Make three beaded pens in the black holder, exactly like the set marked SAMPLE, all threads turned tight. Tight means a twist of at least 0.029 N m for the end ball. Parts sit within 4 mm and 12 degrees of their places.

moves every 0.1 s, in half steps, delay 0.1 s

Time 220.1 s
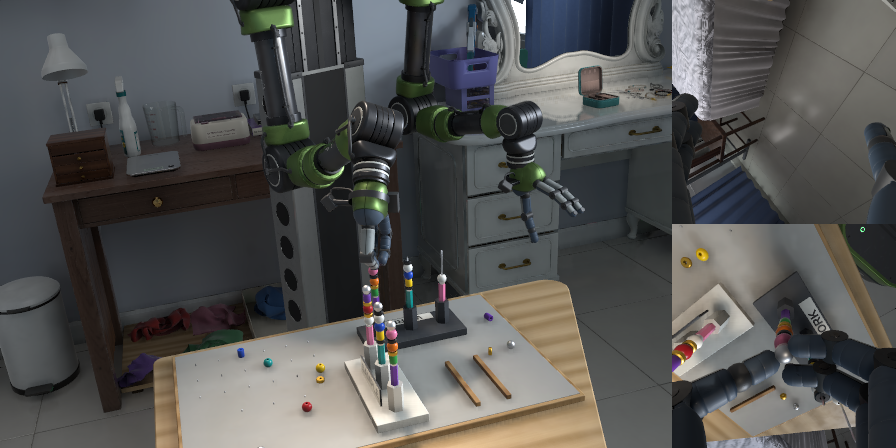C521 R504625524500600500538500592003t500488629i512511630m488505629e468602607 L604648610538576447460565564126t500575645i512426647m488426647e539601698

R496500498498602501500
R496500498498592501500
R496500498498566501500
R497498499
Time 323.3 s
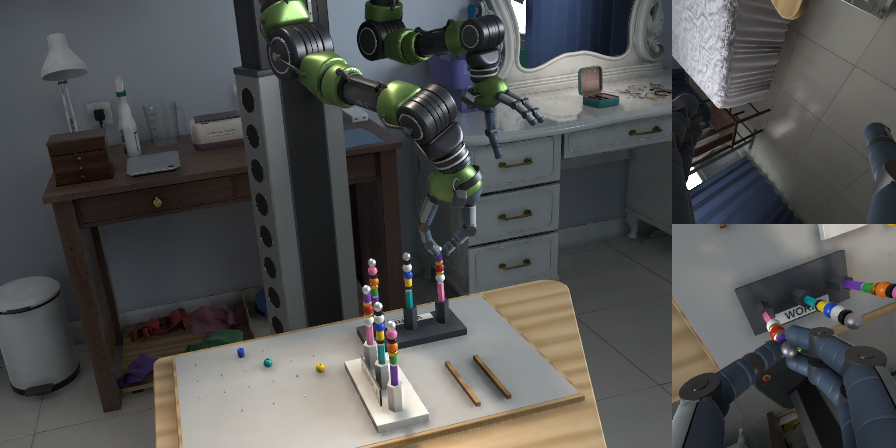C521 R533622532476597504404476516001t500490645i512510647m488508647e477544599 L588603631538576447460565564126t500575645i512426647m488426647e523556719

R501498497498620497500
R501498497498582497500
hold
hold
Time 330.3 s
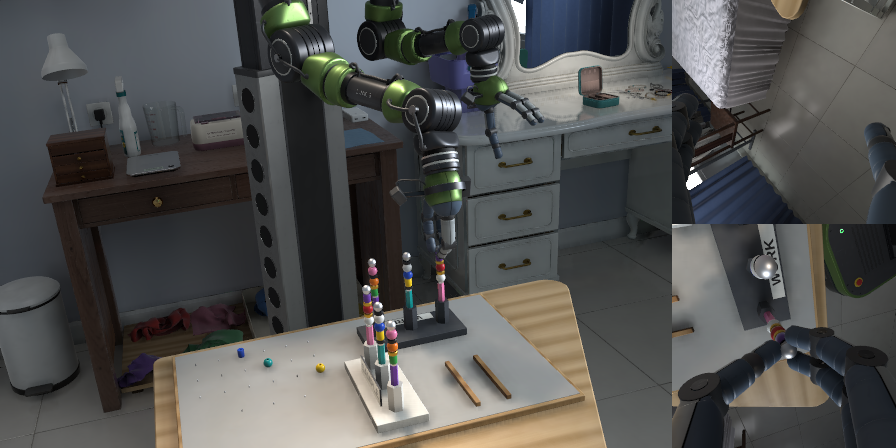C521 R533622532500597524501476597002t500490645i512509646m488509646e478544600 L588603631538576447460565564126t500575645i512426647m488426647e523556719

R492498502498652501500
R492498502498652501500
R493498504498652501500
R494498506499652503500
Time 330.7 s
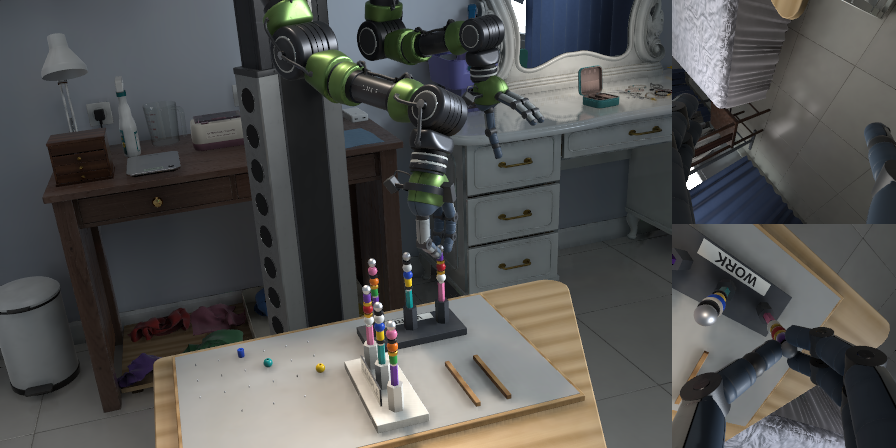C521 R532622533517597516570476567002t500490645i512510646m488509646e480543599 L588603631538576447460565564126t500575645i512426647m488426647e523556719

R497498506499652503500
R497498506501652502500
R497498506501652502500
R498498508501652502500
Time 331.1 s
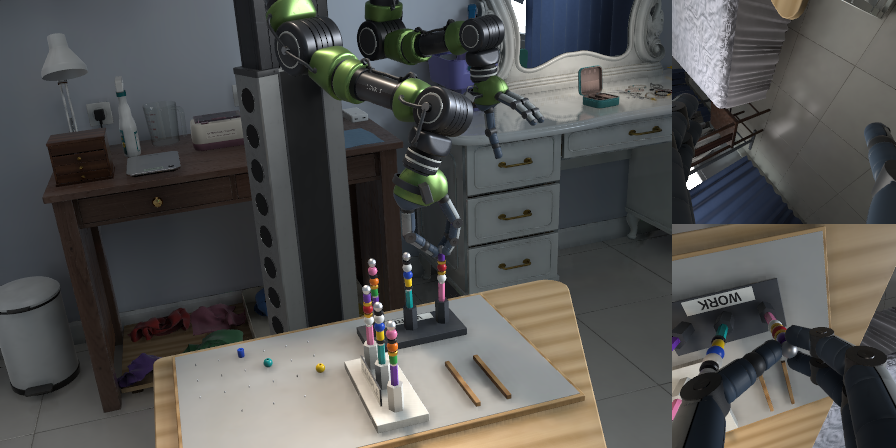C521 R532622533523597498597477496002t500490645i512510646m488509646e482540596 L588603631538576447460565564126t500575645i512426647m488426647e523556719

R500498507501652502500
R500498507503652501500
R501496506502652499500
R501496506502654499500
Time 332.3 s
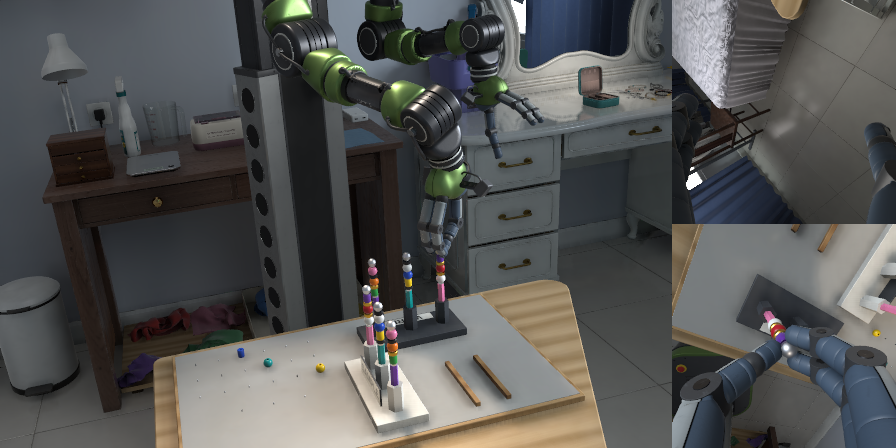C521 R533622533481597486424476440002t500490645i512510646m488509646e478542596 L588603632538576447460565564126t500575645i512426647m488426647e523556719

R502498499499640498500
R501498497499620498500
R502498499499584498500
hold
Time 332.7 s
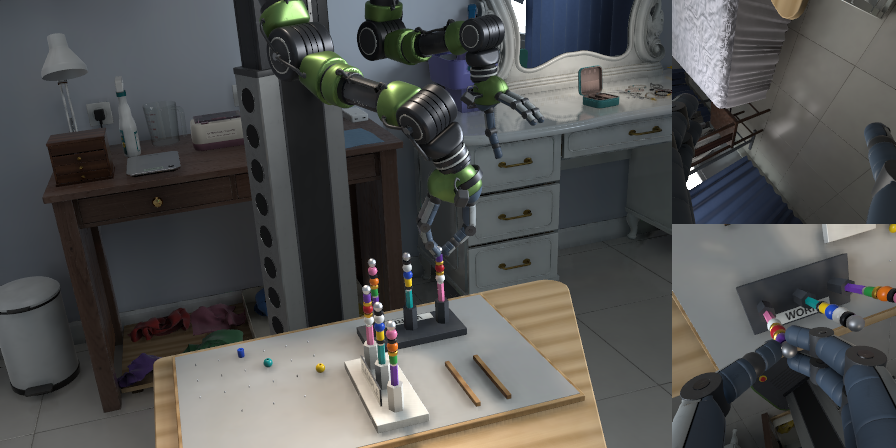C521 R533622533477597502403477506002t500490645i512510646m488509646e477544599 L588603631538576447460565564126t500575645i512426647m488426647e523556719

hold
hold
hold
hold
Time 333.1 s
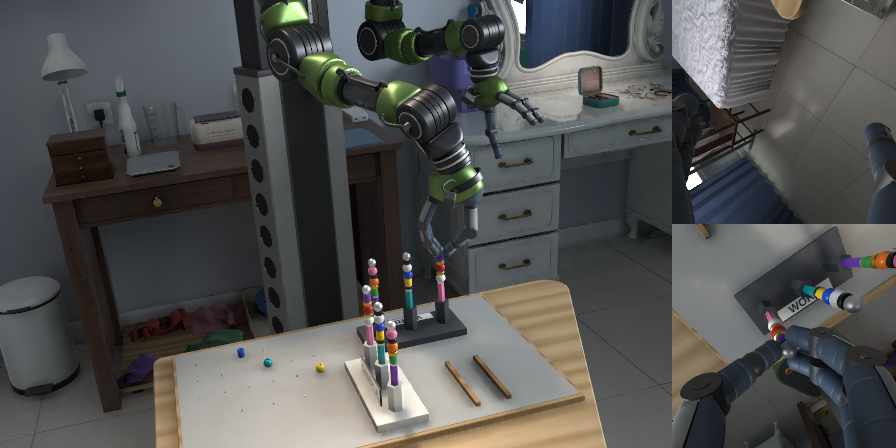C521 R534622532478597505405477519002t500490645i512510646m488509646e477544599 L588603631538576447460565564126t500575645i512426647m488426647e523556719

hold
Rt500502498i500499499m500499499
Rt500496500i500504500m500504500
Rt500492500i500507500m500507500
Rt500492500i500508500m500507500
Rt500494500m500506500
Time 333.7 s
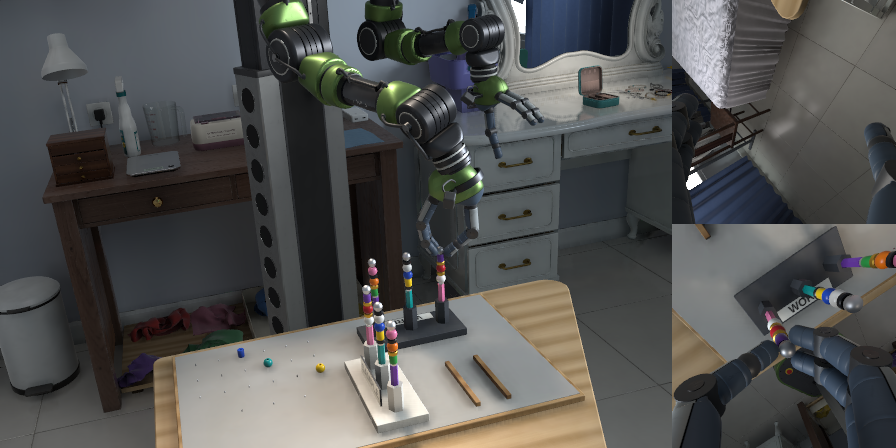C521 R534622533478597505405477519014t500484645i512515646m488515646e477544599 L588603631538576447460565564126t500575645i512426647m488426647e523556719

Ri500503500m500503500
hold
R499498503500498500500
R498498504500474500500
R499498505500442500500
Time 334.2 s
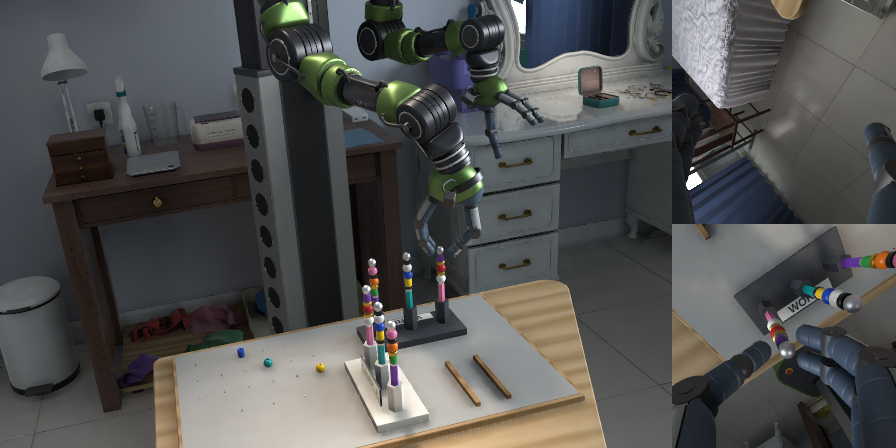C521 R534622533478597504404477519020t500481645i512518646m488518646e477544599 L588603631538576447460565564126t500575645i512426647m488426647e523556719

R497500506500404500500
R497500506500376500500
R496500509500360500500
R496498509502352499500
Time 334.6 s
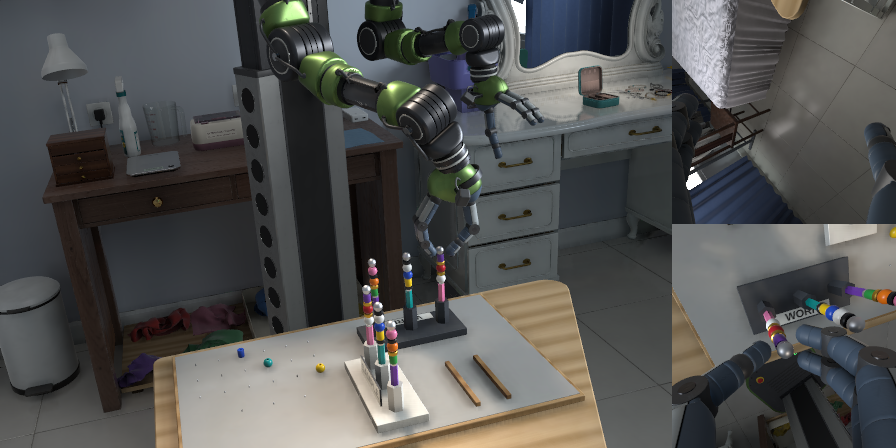C521 R533622533477597495405476480020t500481645i512518646m488518646e477544598 L588603632538576447460565564126t500575645i512426647m488426647e523556719

R495498508502348499500
R494498506502346499500
R494498506502346499500
R494498506503346501500
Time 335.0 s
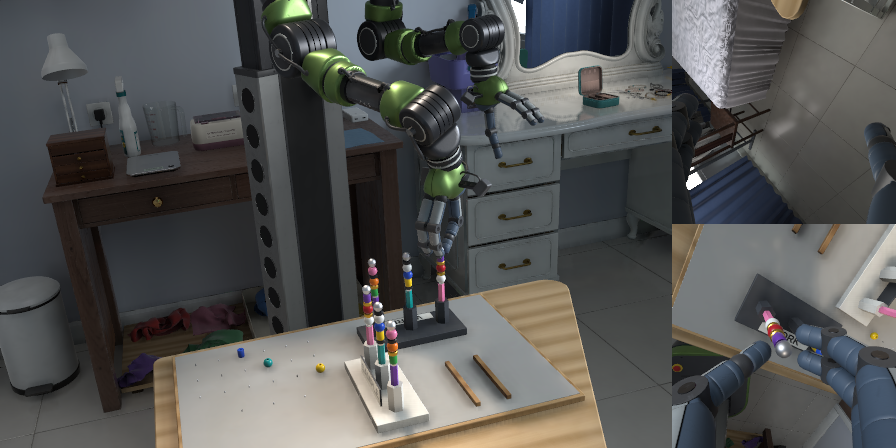C521 R533622533489597479456476413020t500481645i512518646m488518646e479541595 L588603631538576447460565564126t500575645i512426647m488426647e523556719

R493496504503346501500
R494498501503346501500
R492498502503346501500
R494498501501346502500
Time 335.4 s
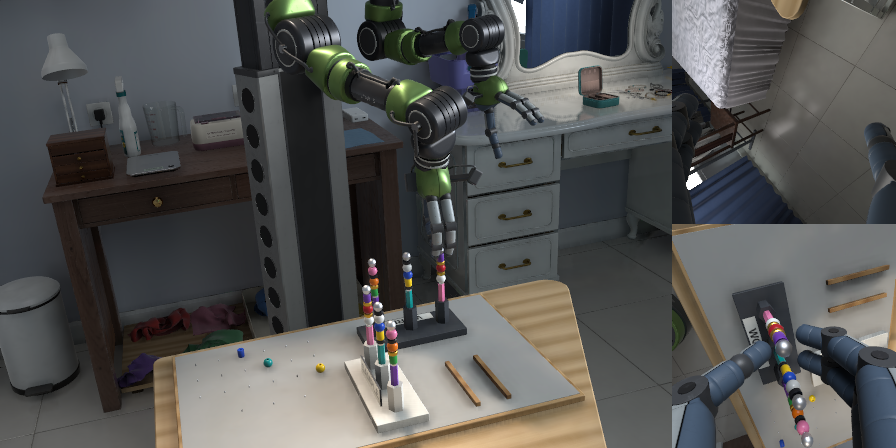C521 R532622533506597477524476406020t500481645i512518646m488518646e481540594 L588603631538576447460565564126t500575645i512426647m488426647e523556719

R495498499501346502500
R495498499499346503500
R495498499499346503500
R496498498499346503500
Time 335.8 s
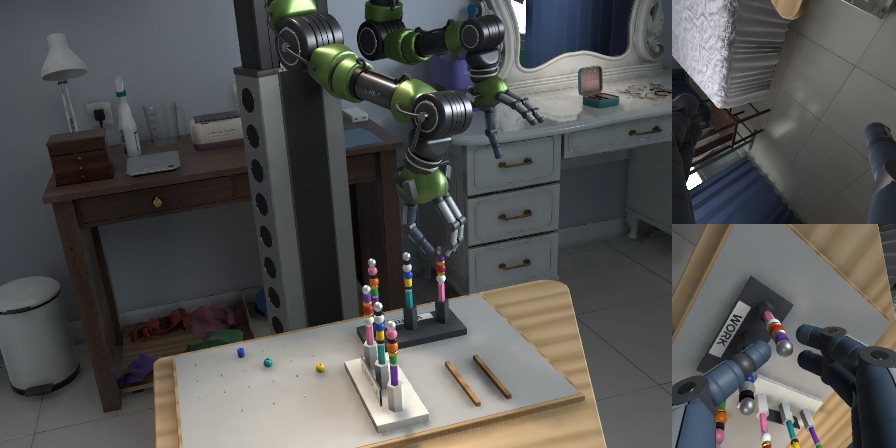C521 R532622533522597491589476462020t500481645i512518646m488518646e482540595 L588603631538576447460565564126t500575645i512426647m488426647e523556720

R498498497499346505500
R498498497498346508500
R501498497493346511500
R502498499489346513500
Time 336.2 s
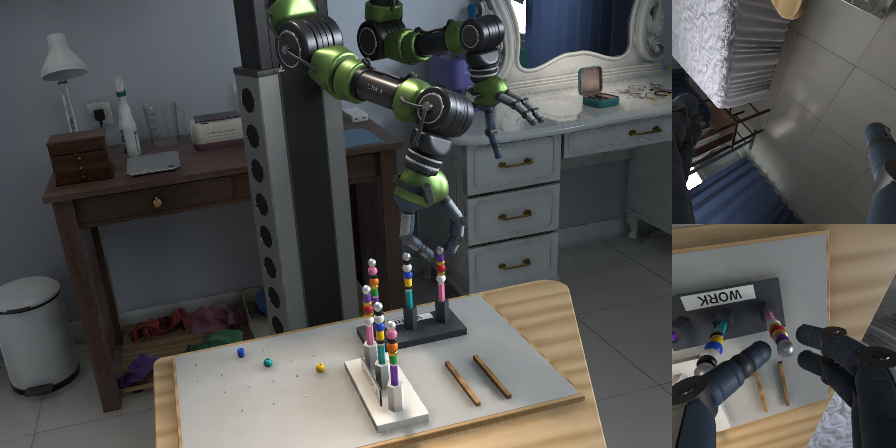C521 R532622532520598509589478539020t500481645i512518646m488518646e481541598 L588603632538576447460565564126t500575645i512426647m488426647e523556719

R503498501485346514500
R503498501481348511500
R503498501478348506500
R502498503476348503500
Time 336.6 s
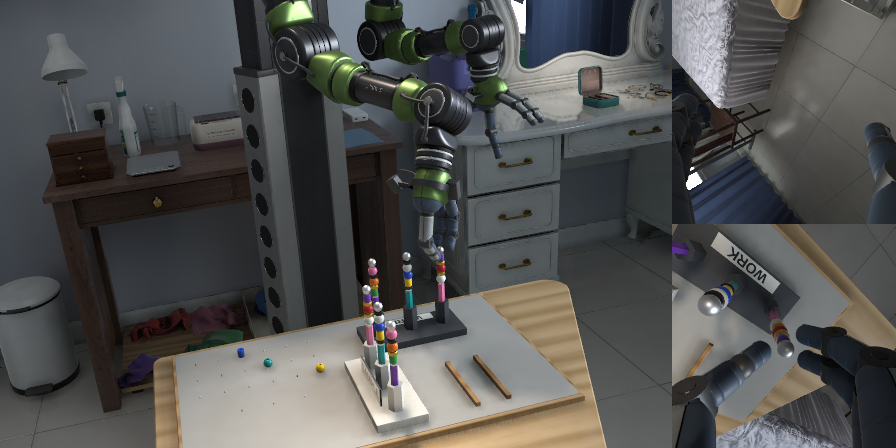C521 R533622532504599512533487594020t500481645i512518646m488518646e477546604 L588603632538576447460565564126t500575645i512426647m488426647e523556719

R499498503477360497500
R499498503479380496500
R500496500485416495500
hold
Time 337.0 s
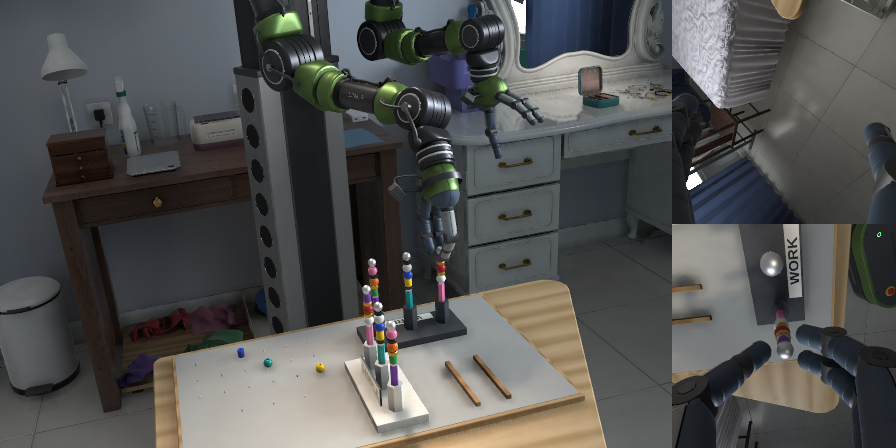C521 R533622533499600503462497592020t500481645i512518646m488518646e470551611 L588603632538576447460565564126t500575645i512426647m488426647e523556719

hold
hold
hold
hold
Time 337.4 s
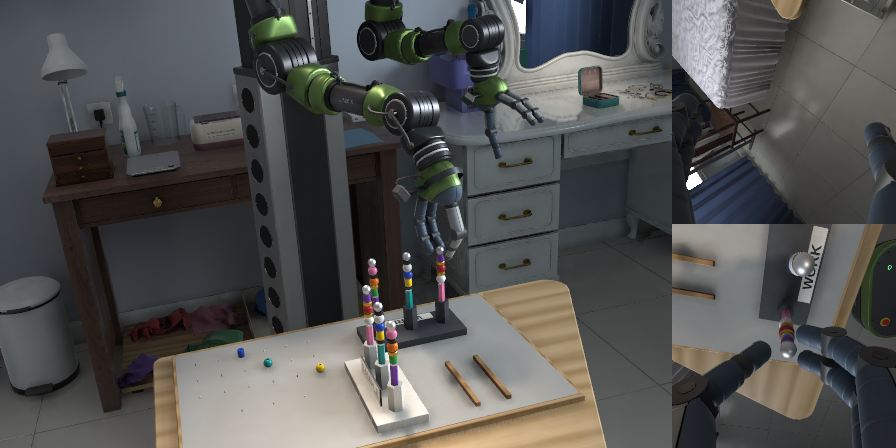C521 R533622532500600500449500586020t500481645i512518646m488518646e468552612 L588603631538576447460565564126t500575645i512426647m488426647e523556719

Rt500502500i500497500m500498500
Rt500504500i500496500m500496500
Ri500496500
R498500501t500504500i500496500m500496500
Rt500504500i500496500m500496500
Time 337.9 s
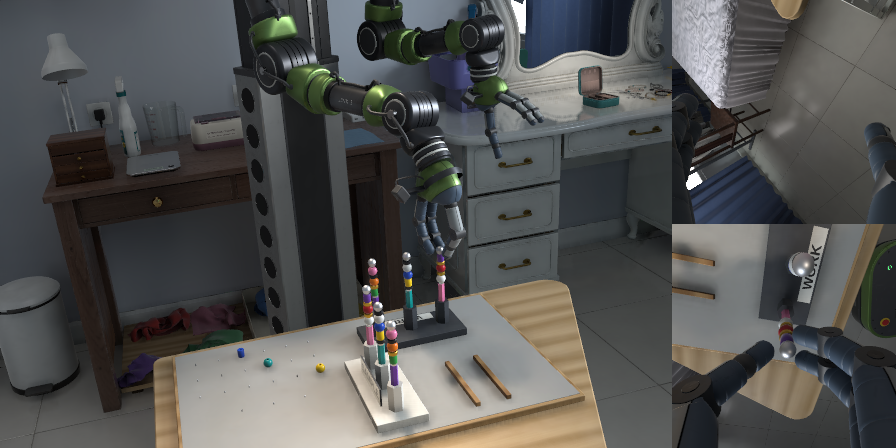C521 R533622532500600500449500586013t500485645i512514646m488515646e468552612 L588603632538576447460565564126t500575645i512426647m488426647e523556719

Rt500504500i500496500m500496500
Rt500504500i500496500m500496500
Rt500504500i500495500m500496500
Rt500499500i500495500m500495500
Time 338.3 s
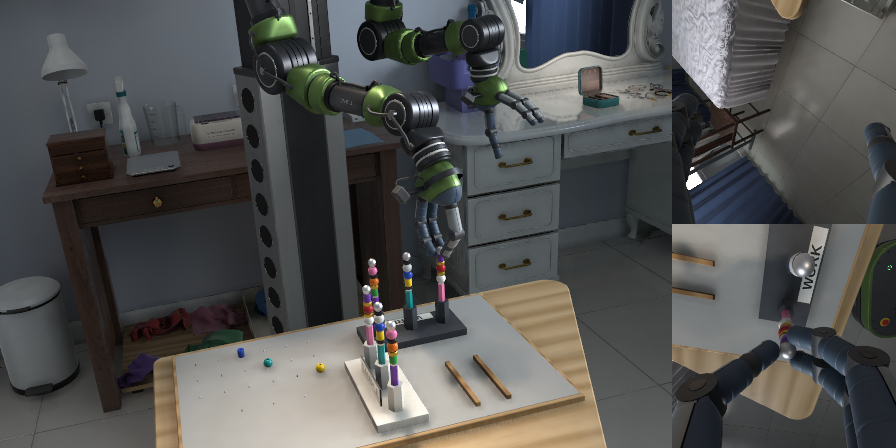C521 R533622532500600500449500586005t500488645i512511647m488511647e468552612 L588603631538576447460565564126t500575645i512426647m488426647e523556719

Rt500502499i500498499m500499499
R499498503500502500500t500505497i500497498m500497498
R497498502500526500500t500507497i500499498m500499498
R497500502500556500500t500506498i500498499m500498499
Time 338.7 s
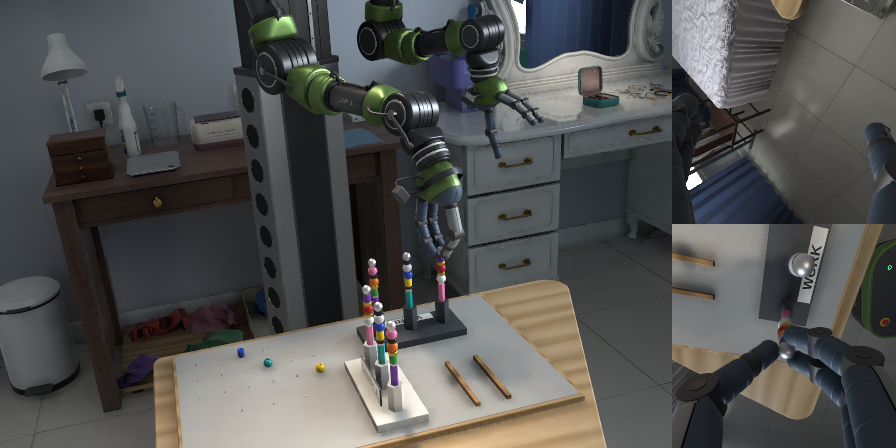C521 R533622532500600500450500587003t500489645i512509646m488509646e469552612 L588603632538576447460565564126t500575645i512426647m488426647e523556719

R497500502500594500500t500503500m500498500
R497500502500622500500
R496498500498640501500
R497498499497648499500t500503499i500497499m500497499
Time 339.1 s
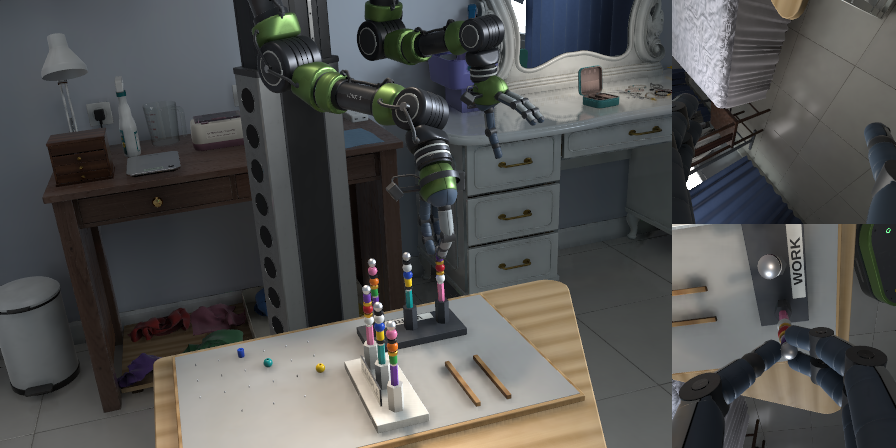C521 R533623533500600502495498600002t500490645i512509646m488510646e474550610 L588603632538576447460565564126t500575645i512426647m488426647e523556719

R496498498497652502500t500504498i500497499
R497496499497652502500t500505498i500496499m500496499
R496496500498640504500
R495496503499622503500
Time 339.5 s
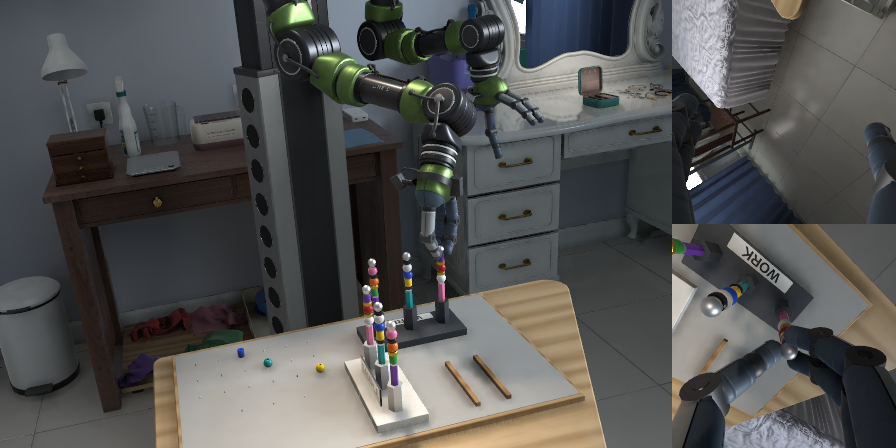C521 R532623532501600500568499573001t500491645i512509646m488509646e485542601 L588603632538576447460565564126t500575645i512426647m488426647e523556719

R495496503499584503500
R495496503501548502500
Rt500504499i500497499m500497499
hold
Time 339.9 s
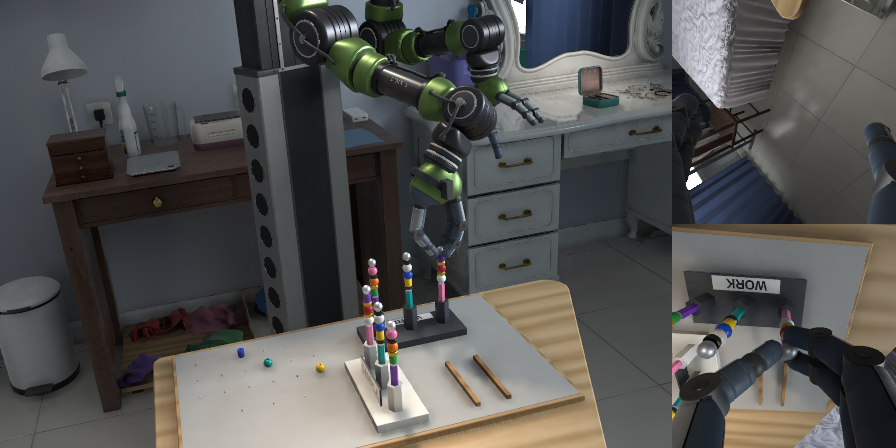C521 R532623532500600499593500537001t500490645i512508646m488509647e490536595 L588603631538576447460565564126t500575645i512426647m488426647e523556720

hold
Rt500504498
hold
Rt500501499i500500499m500499499
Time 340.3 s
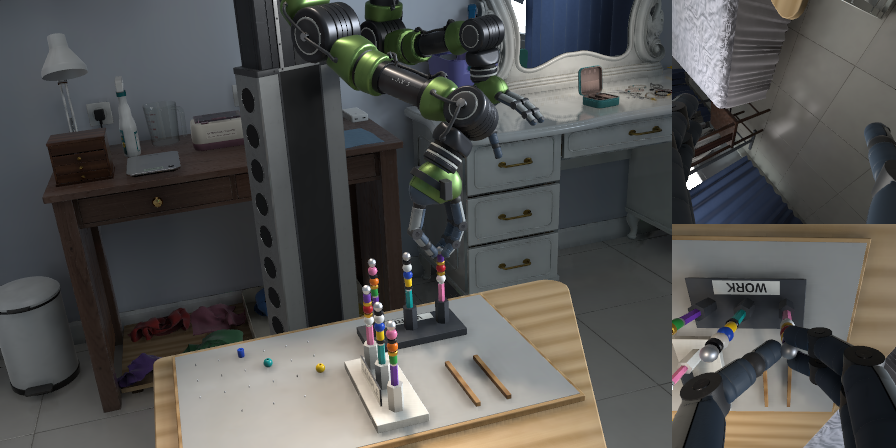C521 R532623533500600500594500535002t500490645i512508646m488509647e490535595 L588603631538576447460565564126t500575645i512426647m488426647e523556720

Rt500496500i500505500m500504500
Rt500492500i500508500m500508500
Rt500492500i500509501m500508500
hold
Ri500503500
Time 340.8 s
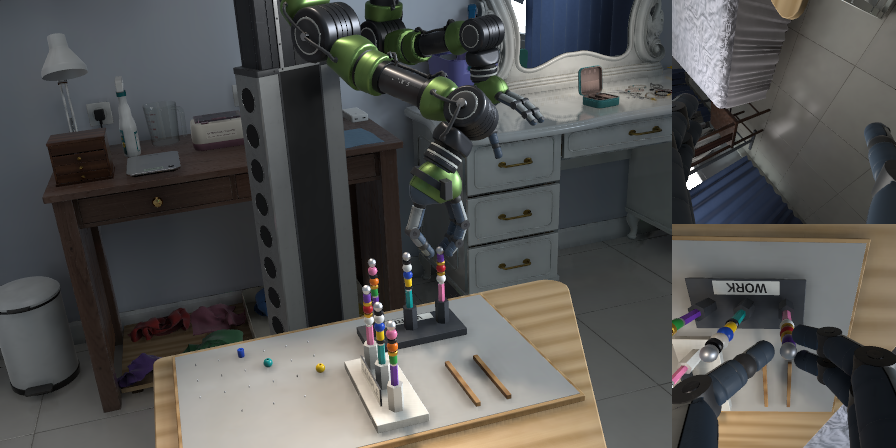C521 R532623533500600500593500535016t500483645i512516646m488516647e490535595 L588603632538576447460565564126t500575645i512426647m488426647e523556720

Rm500501500
R498498501500498500500
R498498501500474500500
R500498500500444500500
R500500500500406500500
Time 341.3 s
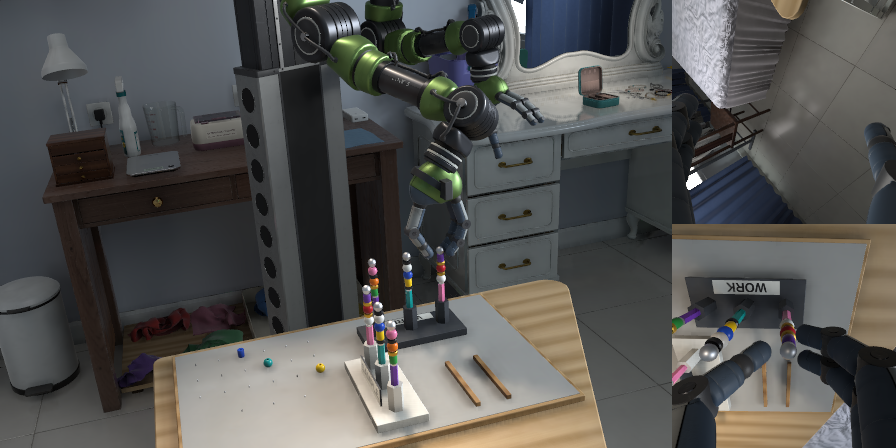C521 R532623532500600500591500541019t500481645i512518646m488518647e489537597 L588603631538576447460565564126t500575645i512426647m488426647e523556719

R498500501500378500500
R498498501498360501500
R498498501497352499500
R498496501497350499500
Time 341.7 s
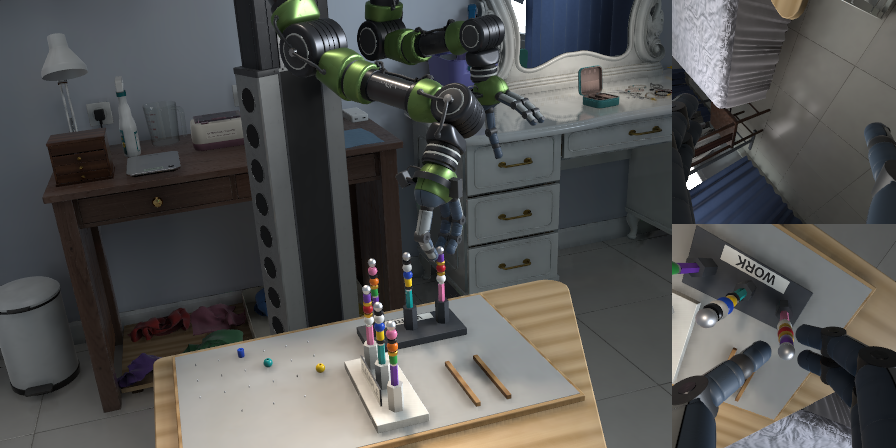C521 R532623532500600502559499581019t500481645i512518646m488518647e482544604 L588603632538576447460565564126t500575645i512426647m488426647e523556720

R500498500496350498500
R501496497496362498500
R501496497495380496500
R500496496495416496500
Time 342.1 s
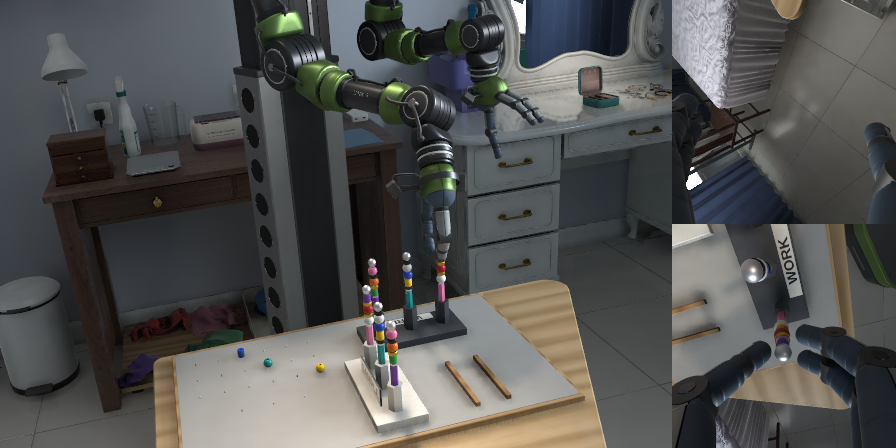C521 R533623533499600502475498597019t500481645i512518646m488518647e470551611 L588603632538576447460565564126t500575645i512426647m488426647e523556719

hold
hold
hold
hold
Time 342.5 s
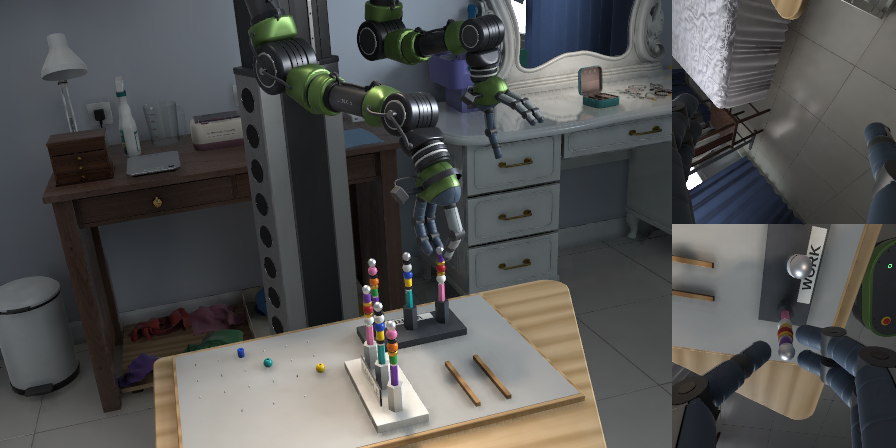C521 R533623532500600500450500586019t500481645i512518646m488518647e468552612 L588603631538576447460565564126t500575645i512426647m488426647e523556719

hold
Rt500503500i500497500m500497500
Rt500504500i500496500m500495500
Rt500504500i500496500m500495500
Rt500504500i500496500m500495500
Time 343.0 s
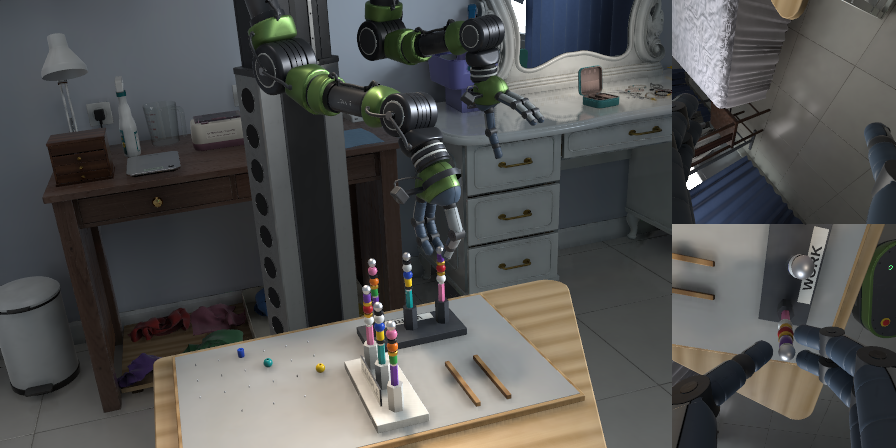C521 R533623532500600500449500586014t500484645i512515646m488515647e468552612 L588603631538576447460565564126t500575645i512426647m488426647e523556719

Rt500504500i500496500m500495500
Rt500504500i500496500m500495500
Rt500504500i500495500m500495500
Rt500499500i500495500m500499499
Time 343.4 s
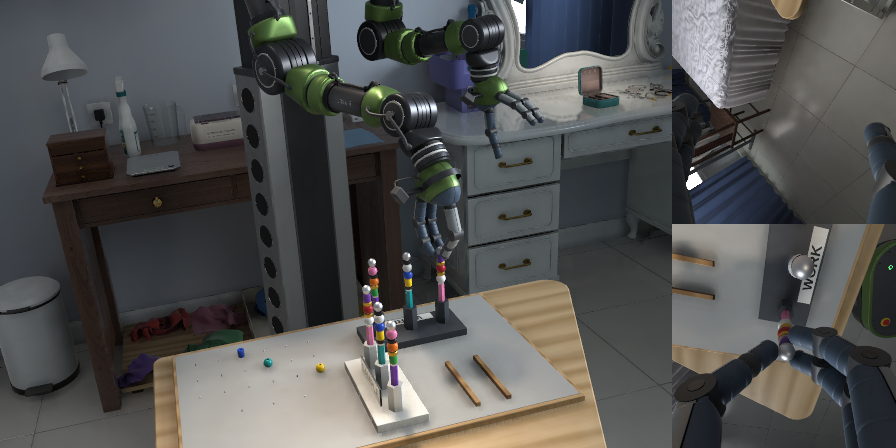C521 R533623532500600500449500586006t500488645i512511646m488510647e468552612 L588603632538576447460565564126t500575645i512426647m488426647e523556719

Ri500495500m500500499
Rt500501500i500498500m500498499
Rt500505499i500499499m500495499
Ri500499499
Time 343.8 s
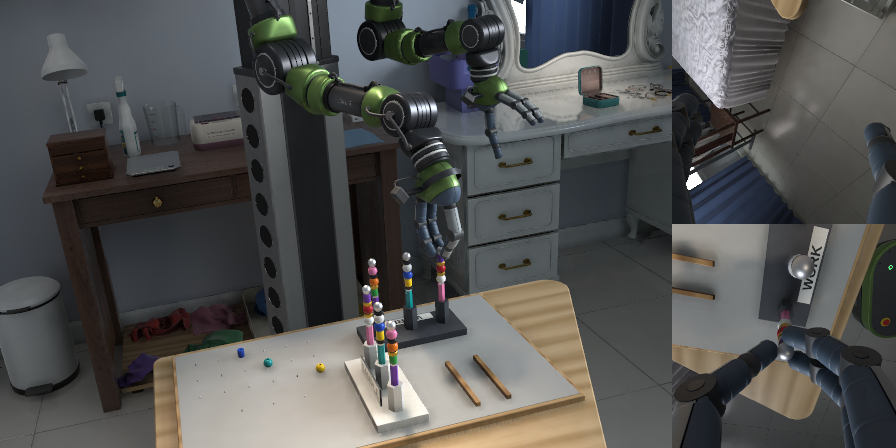C521 R533623532500600500449500586004t500487646i512507647m488509647e468552612 L588603632538576447460565564126t500575645i512426647m488426647e523556719

Ri500498499
Rt500504498
R499498503500502500500
R499498503500514500500t500504498
R499498503501530502500
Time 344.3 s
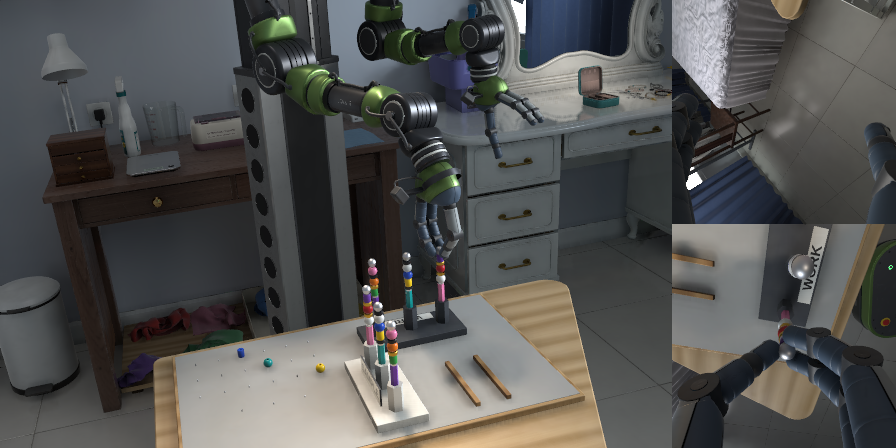C521 R533623532500600500450500586002t500489645i512508647m488508647e468552612 L588603631538576447460565564126t500575645i512426647m488426647e523556719

R498498501501544502500
R498498501500550500500t500504499
R498498501500554500500i500498499m500496498
R498496501498554501500
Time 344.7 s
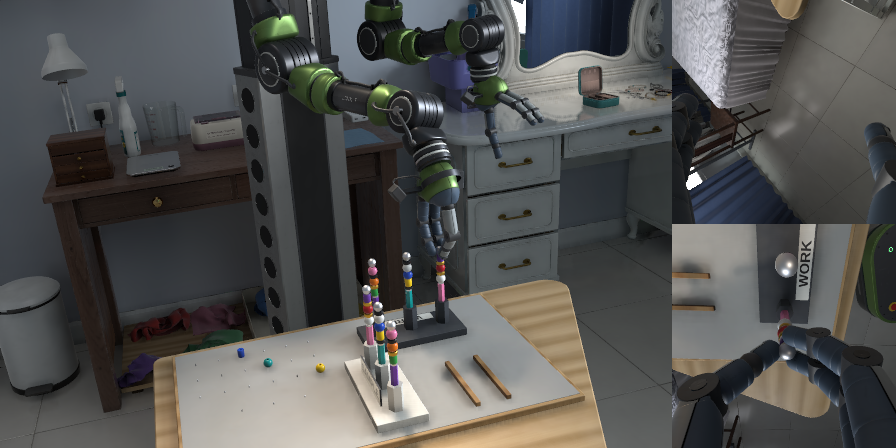C521 R533623532500600501469499595002t500489645i512507646m488509647e470551612 L588603631538576447460565564126t500575645i512426647m488426647e523556719

R498496501498554501500
R500496500498554501500
R498496501500554500500
R498496501500556500500
